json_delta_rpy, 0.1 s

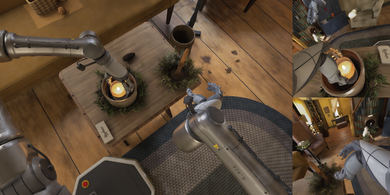R 648 190 920, 36 68 -64, 88 -47 0, 62, tips 12 12 134, 25 89 135, 7 90 135, -11 44 71. L 421 426 782, -16 -14 -98, -51 86 -4, 77, tips 11 -4 134, 26 -97 136, 7 -97 135, -11 -43 71. Camera 348 134 1498, 19 24 -95, 81 -59 2

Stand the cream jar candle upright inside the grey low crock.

{"left": {"position": {"x": 0.1, "y": 0.0, "z": 8.1}}}
